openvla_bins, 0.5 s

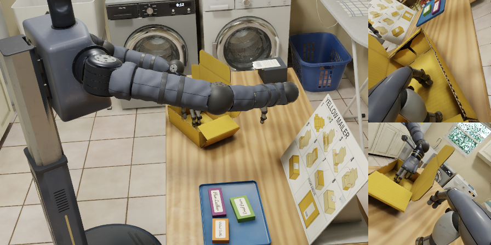R 265 -39 1746, -7 65 75, -44 -70 57, 73, tips 15 3 125, 24 90 125, 6 91 125, -10 40 66, -21 39 60. L 26 -11 1969, 7 84 54, -57 -41 71, 59, tips 15 -9 124, 24 -83 125, 7 -84 125, -10 -40 65, -21 -39 59. Base. Camera 1084, -7 -84 -55

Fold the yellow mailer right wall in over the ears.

127 128 129 129 128 128 191 128 128 128 128 128 128 128 128 128 128 128 128 128 128 128 128 128 128 128 128 128 154 128 128 128 128 128 128 128 128 128 128 128 128 128 128 128 128 128 128
